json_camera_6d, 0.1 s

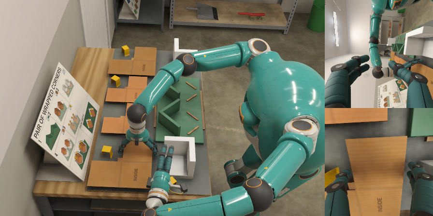R -100 179 1482, -2 67 74, 100 3 0, 126, tips 0 -75 146, 12 74 147, -12 74 147. L 17 155 1180, 19 -70 69, -4 70 71, 42, tips 0 30 145, 12 -29 146, -12 -29 146. Base. Camera 1228, 4 -70 -71
{"right": {"position": [-0.100, 0.179, 1.482], "rotation": [0.023, -0.738, 0.674, 0.999, 0.033, 0.002], "gripper": 0.126, "thumb": [0.000, -0.075, 0.146], "index": [0.012, 0.074, 0.147], "middle": [-0.012, 0.074, 0.147]}, "left": {"position": [0.017, 0.155, 1.180], "rotation": [0.982, 0.163, -0.100, -0.043, 0.699, 0.714], "gripper": 0.042, "thumb": [0.000, 0.030, 0.145], "index": [0.012, -0.029, 0.146], "middle": [-0.012, -0.029, 0.146]}, "base": [0.000, 0.000, 0.000]}

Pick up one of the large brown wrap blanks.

{"right": {"position": [-0.100, 0.180, 1.484], "rotation": [0.021, -0.738, 0.674, 0.999, 0.032, 0.004], "gripper": 0.126, "thumb": [0.000, -0.075, 0.146], "index": [0.012, 0.074, 0.147], "middle": [-0.012, 0.074, 0.147]}, "left": {"position": [0.017, 0.155, 1.180], "rotation": [0.982, 0.163, -0.100, -0.044, 0.699, 0.714], "gripper": 0.043, "thumb": [0.000, 0.031, 0.145], "index": [0.012, -0.029, 0.146], "middle": [-0.012, -0.029, 0.146]}, "base": [0.000, 0.000, 0.000]}
